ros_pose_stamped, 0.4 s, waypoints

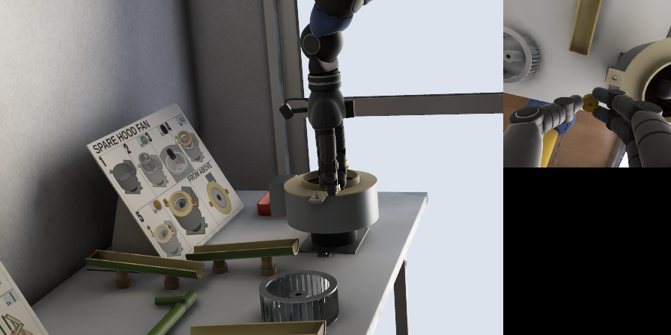R 660 -138 974, 0 -1 -100, 35 -94 1, 12, tips 0 -17 176, 15 16 177, -15 19 178. Base. Camera 38 1237 1412, 48 -84 -26, -87 -48 -9
pose: {position: {x: 0.6604, y: -0.1382, z: 0.9736}, orientation: {x: 0.984, y: 0.179, z: 0.000, w: 0.004}}
gripper: {position: 0.0122}
thumb: {thumb_x: 0.0000, thumb_y: -0.0171, thumb_z: 0.1756}
index: {index_x: 0.0152, index_y: 0.0163, index_z: 0.1773}
middle: {middle_x: -0.0152, middle_y: 0.0189, middle_z: 0.1777}
base: {forward: 0.0000, left: 0.0000, turn_left: 0.000}

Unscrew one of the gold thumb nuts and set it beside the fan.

pose: {position: {x: 0.6327, y: -0.1204, z: 0.9462}, orientation: {x: 0.986, y: -0.165, z: 0.000, w: 0.003}}
gripper: {position: 0.0000}
thumb: {thumb_x: 0.0000, thumb_y: -0.0071, thumb_z: 0.1716}
index: {index_x: 0.0152, index_y: 0.0080, index_z: 0.1741}
middle: {middle_x: -0.0152, middle_y: 0.0100, middle_z: 0.1746}
base: {forward: 0.0000, left: 0.0001, turn_left: 0.000}
